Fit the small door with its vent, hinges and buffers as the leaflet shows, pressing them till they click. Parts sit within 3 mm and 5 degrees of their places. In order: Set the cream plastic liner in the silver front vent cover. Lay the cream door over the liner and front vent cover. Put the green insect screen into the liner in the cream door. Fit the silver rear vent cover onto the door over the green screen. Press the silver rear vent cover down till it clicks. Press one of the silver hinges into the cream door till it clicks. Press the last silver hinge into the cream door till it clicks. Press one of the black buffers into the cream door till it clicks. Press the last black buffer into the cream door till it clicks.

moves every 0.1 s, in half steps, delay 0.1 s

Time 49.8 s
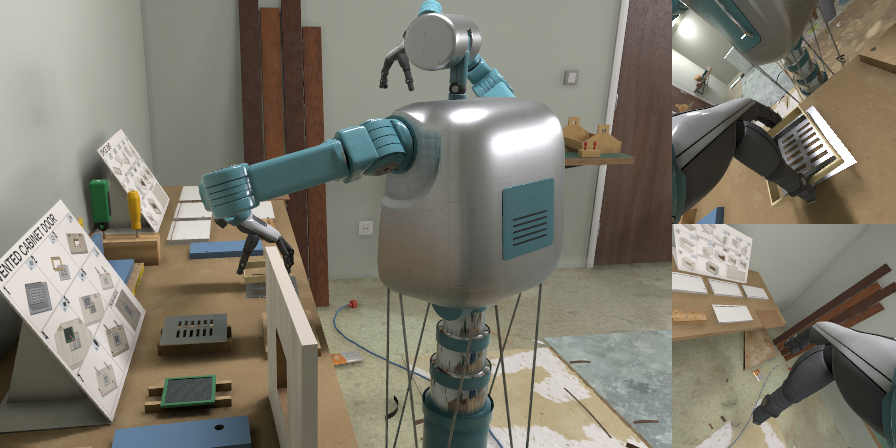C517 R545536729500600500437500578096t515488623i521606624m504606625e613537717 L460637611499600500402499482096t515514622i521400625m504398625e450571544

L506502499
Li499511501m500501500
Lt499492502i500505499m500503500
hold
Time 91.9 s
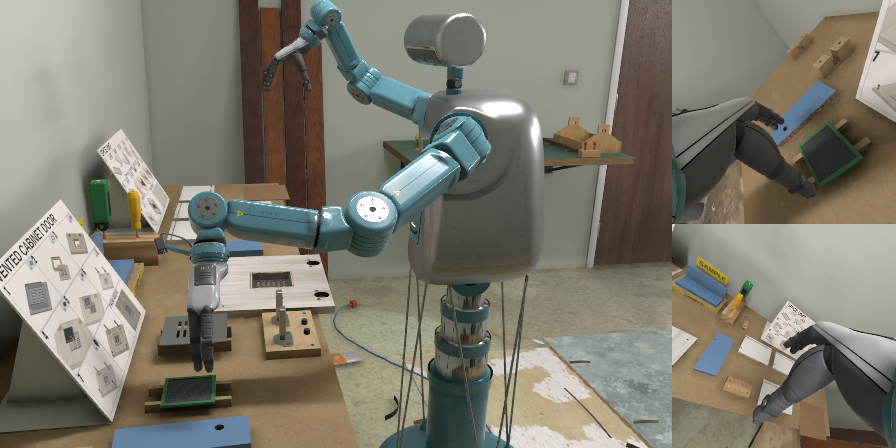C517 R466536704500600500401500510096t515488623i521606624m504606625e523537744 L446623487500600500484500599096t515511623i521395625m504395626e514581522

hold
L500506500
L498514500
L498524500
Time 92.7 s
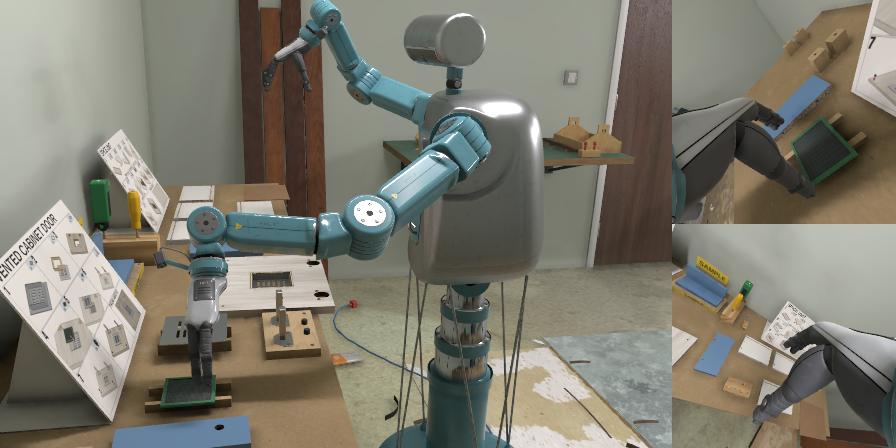C517 R466536704500600500401500510096t515488623i521606624m504606625e523537744 L445630487500600500484500599096t515511623i521395625m504395626e514583524

L500516500
hold
hold
hold
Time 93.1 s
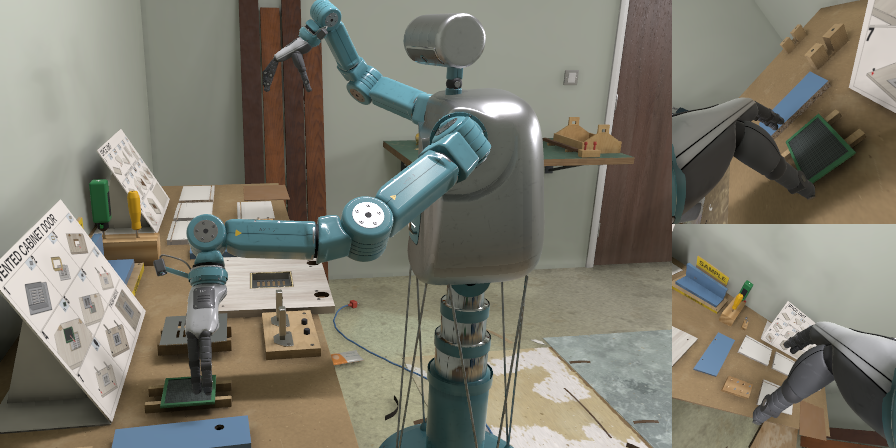C517 R466536704500600500401500510096t515488623i521606624m504606625e523537744 L445633487500600500484500599096t515511623i521395625m504395626e513584525

L498506500
L498512500
L498520502
L500526502
L500530500
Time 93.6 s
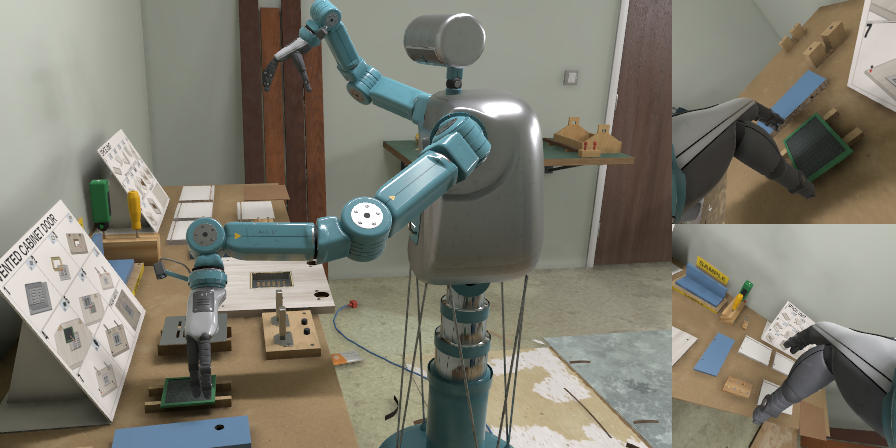C517 R466536704500600500401500510096t515488623i521606624m504606625e523537744 L445636487500600500484500599096t515511623i521395625m504395626e513584526

L500530500
L498522500
L500514500
hold
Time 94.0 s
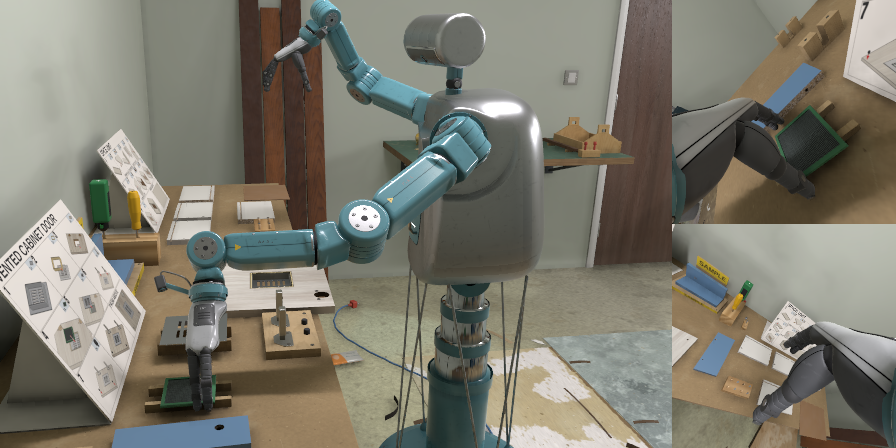C517 R466536704500600500401500510096t515488623i521606624m504606625e523537744 L445641487501600500484500599096t515511623i521395625m504395626e512586528

hold
hold
Lt500499500i500503501m500502500
Lt500494501i500508501m500508500
Lt500489501i500512501m500511500
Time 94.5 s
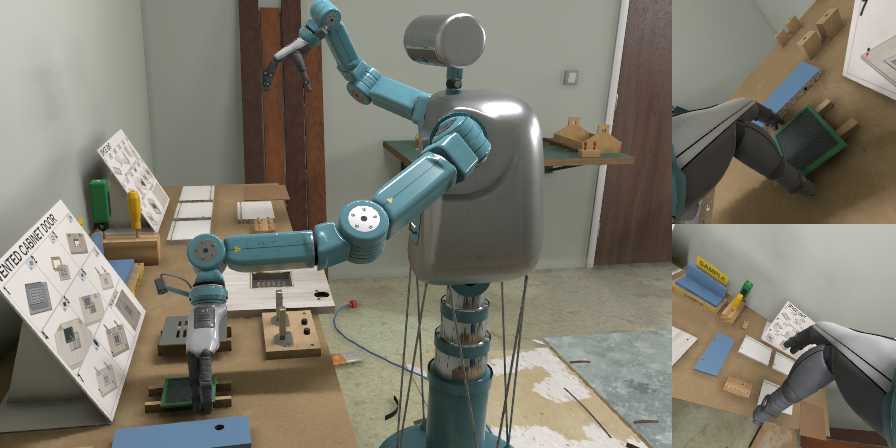C517 R466536704500600500401500510096t515488623i521606624m504606625e523537744 L445642487500600500484500599096t515510624i521397625m504396625e512586528

Lt500486501i500511500m500511500
Lt500491501m500512500
Lt500498501i500499500m500499500
Lt500493501i500502501m500499500
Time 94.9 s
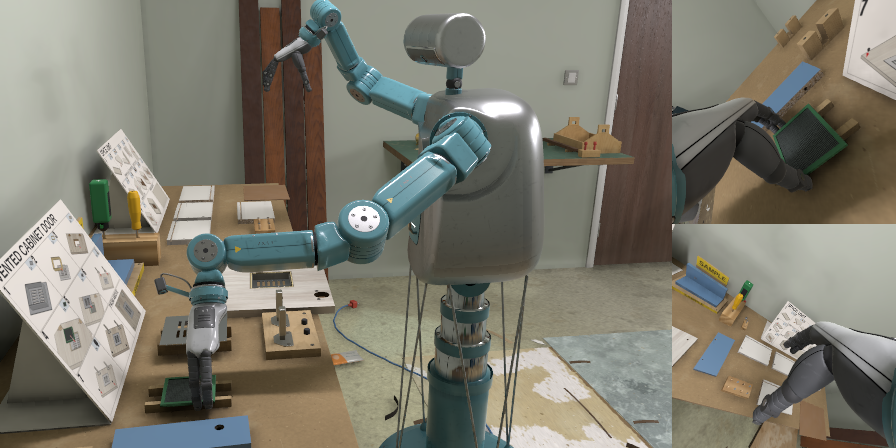C517 R466536704500600500401500510096t515488623i521606624m504606625e523537744 L445642487500600500484500599083t516504624i521406625m504406626e512586528

Lt499489502i500504501m500500499
Lm500503500
L500496500t500492501
L498490502500502500500
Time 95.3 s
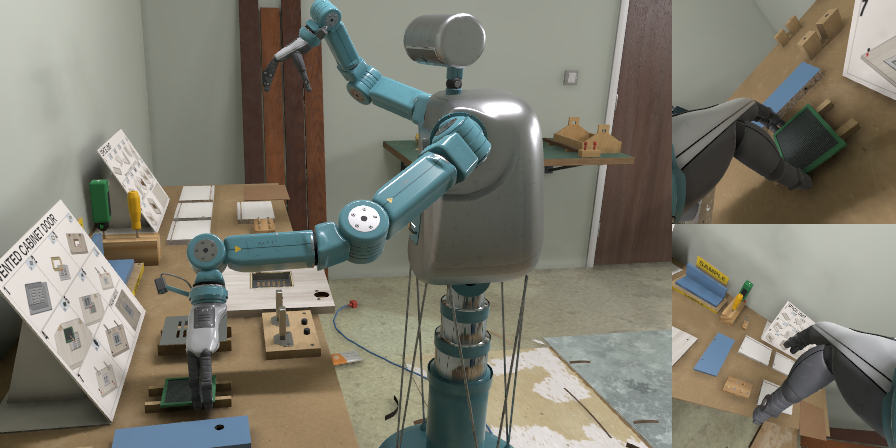C517 R466536704500600500401500510096t515488623i521606624m504606625e523537744 L445642487500600500484500599083t515502625i521404626m504404625e512586528

L496480504
L493470511500506500500
L483462532500514496500
L475460554501524494500
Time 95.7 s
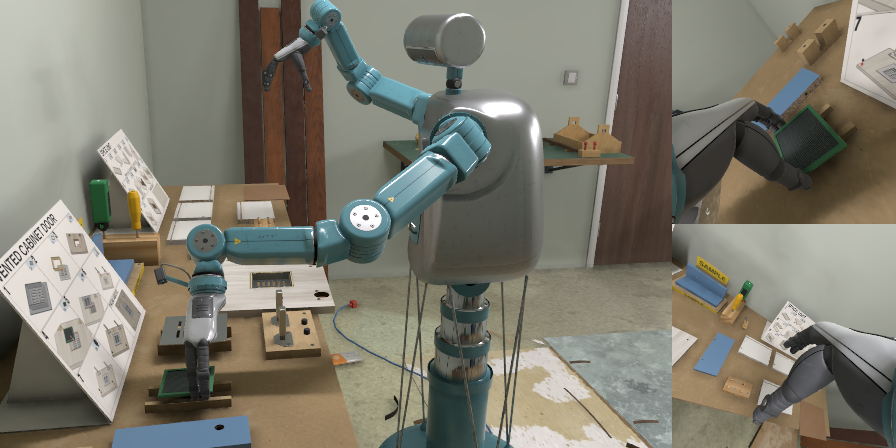C517 R466536704500600500401500510096t515488623i521606624m504606625e523537744 L443637488501600500488500599083t515502625i521405626m504404625e513585527

L469462583501534492500
L473468601499540490500
L484476614499542488500e497508508
L496484617499542488500e501510506
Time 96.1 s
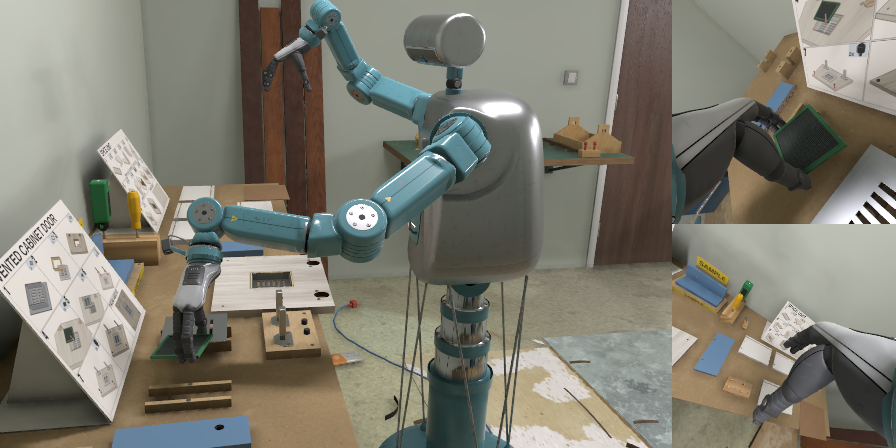C517 R466536704500600500401500510096t515488623i521606624m504606625e523537744 L438629506507600498513501599083t515502625i521405626m504404625e511586528

L509488620497544488500
L517492625497546488500
L525494626497546488500
L531498624495546488500
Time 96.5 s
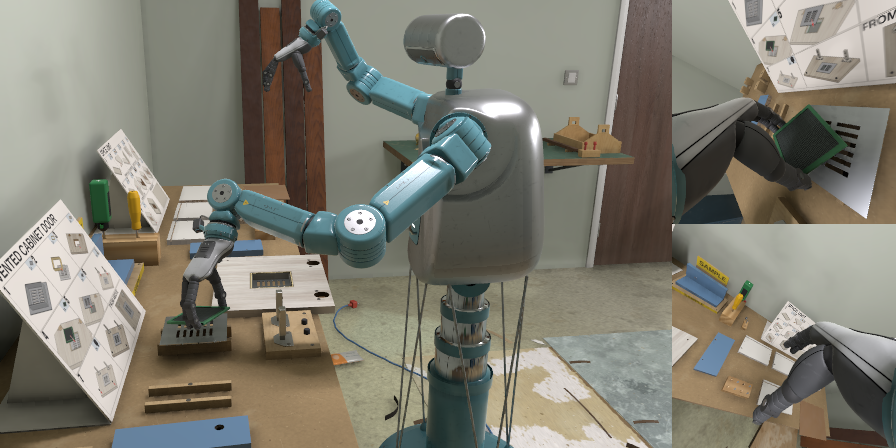C517 R466536704500600500401500510096t515488623i521606624m504606625e523537744 L440627532513599493544501590083t515502625i521405626m504404625e512589530

L537500623495546490500e498516520
L539500623493544491500e492512525
L541500621493544491500e484504526
L541502617493544491500e474484520
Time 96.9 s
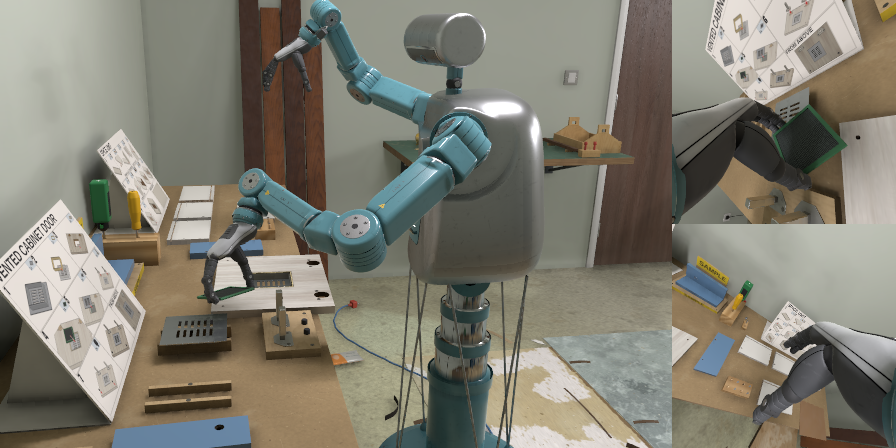C517 R466536704500600500401500510096t515488623i521606624m504606625e523537744 L447627554516597484568501573083t515502625i521405626m504404625e511592534

L541504617491544493500e464466521
L541506619491544493500e459466534
L541510621491544493500e462478550
L537514619491544495500e468492563
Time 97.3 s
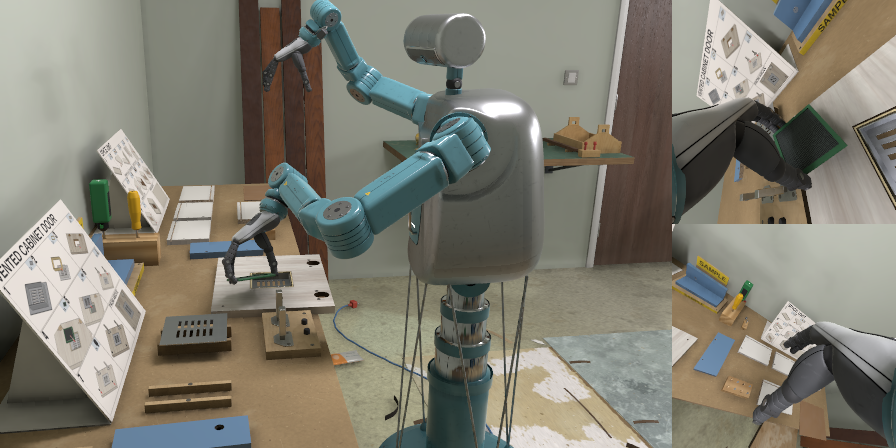C517 R466536704500600500401500510096t515488623i521606624m504606625e523537744 L456628582514595471590501544083t515502625i521405626m504404625e505588540

L532518608492540497500e476502564
L524520590494534497500
L516516565496524498500
L510512541496516498500t501493501i499506501
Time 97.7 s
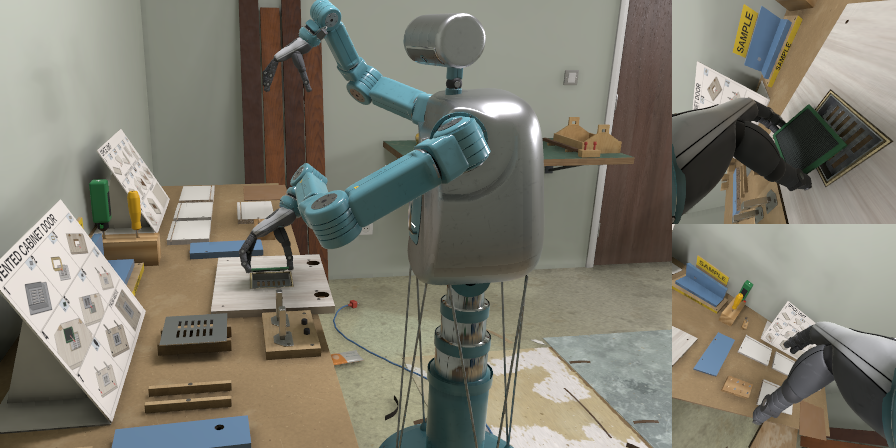C517 R466536704500600500401500510096t515488623i521606624m504606625e523537744 L462631603507592462598500518083t515502625i521405626m504404625e499588553

L506506520
hold
L498500498502500500500
hold
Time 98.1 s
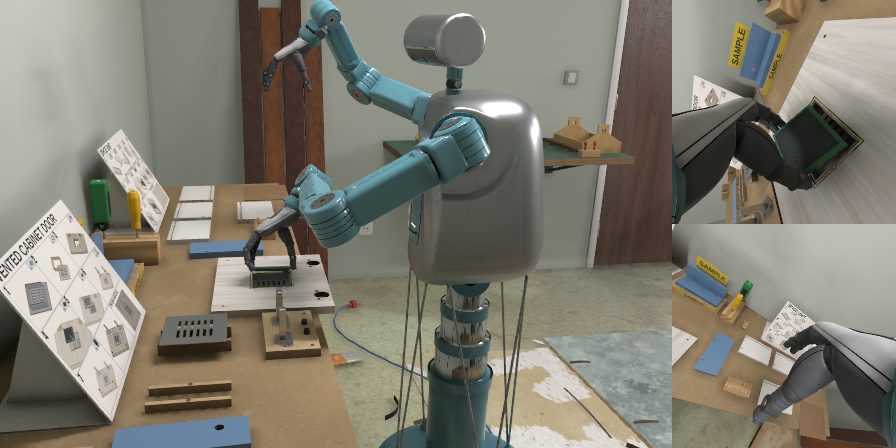C517 R466536704500600500401500510096t515488623i521606624m504606625e523537744 L463632607505592460599500513083t516503625i520405626m504404625e498589557

L500500500
L500502500
L498504500
L496508500502500500500
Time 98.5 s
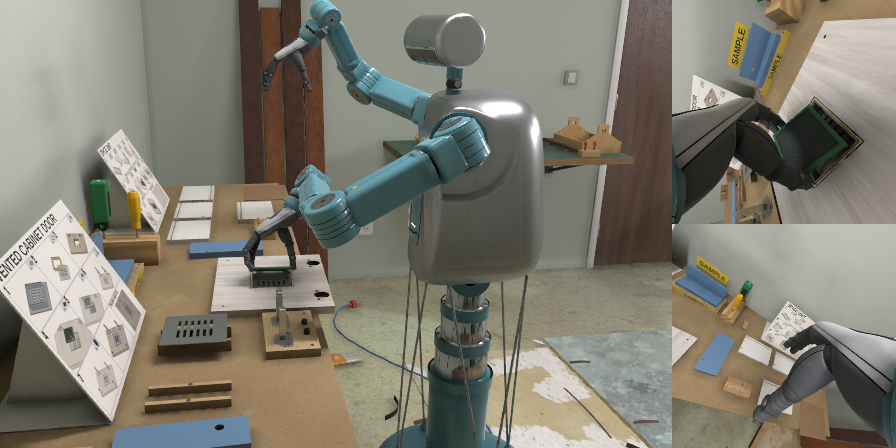C517 R466536704500600500401500510096t515488623i521606624m504606625e523537744 L463633607505592461599500513083t516503625i520405626m504404625e499589557

L496514500504500500500
L496518500504500500500
L496520500504500498500
L496520502
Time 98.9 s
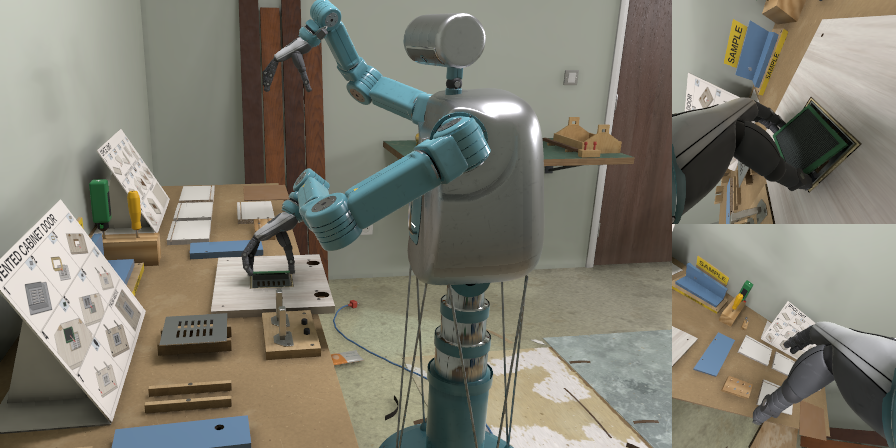C517 R466536704500600500401500510096t515488623i521606624m504606625e523537744 L462636607506593463599499513083t516503625i520405626m504404625e499590556

L498518502502500500500
L500512502
L500508500
hold
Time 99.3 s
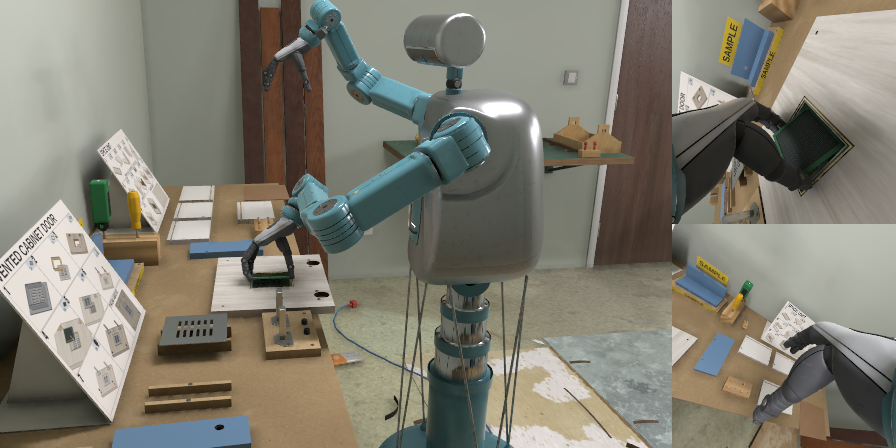C517 R466536704500600500401500510096t515488623i521606624m504606625e523537744 L462639607506593464599498513083t516503625i520405626m504404625e500591556

hold
Lt499492500i501505500
hold
hold
